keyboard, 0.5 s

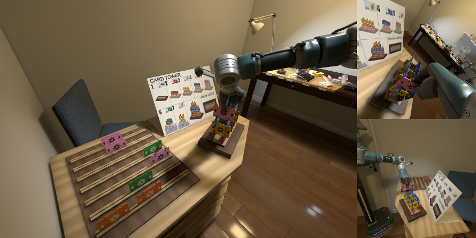R 199 336 575, 4 100 4, 57 -5 82, 0, tips 15 41 124, 24 52 125, 6 54 125, -10 43 56, -22 42 51. Base. Camera 544, 1 56 83, 100 -2 0

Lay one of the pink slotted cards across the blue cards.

> a1 f12 thumb 0 0 -1
